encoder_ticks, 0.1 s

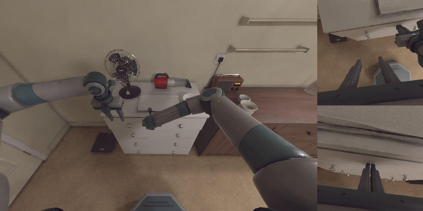R joints 79 4 -120 91 39 -68 111, 650 44 77, 56 -1 -83, -1 -100 0, 4. L joints 86 51 -86 127 81 -90 75, 519 236 310, 14 0 -99, -2 -100 0, 52. Torso joints 748. Base. Head 0 44. Camera 138 2 785, 72 0 -70, 0 -100 0
2941,2097,681,3081,2492,1279,3309,4,3030,2631,1070,3495,2965,1021,2899,52,748,0,0,2048,2047,2548

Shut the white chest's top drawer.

2941,2097,682,3075,2492,1282,3305,7,3030,2631,1070,3496,2965,1021,2899,52,748,0,0,2048,2047,2549
